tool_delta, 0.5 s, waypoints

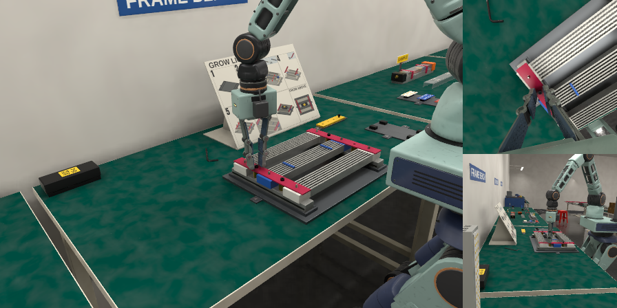R 43 419 847, 1 100 -1, 95 -1 32, 18. Base. Camera 1302, -2 43 90, 100 5 0

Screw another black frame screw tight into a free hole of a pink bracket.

R500501503500500452482 B500500500
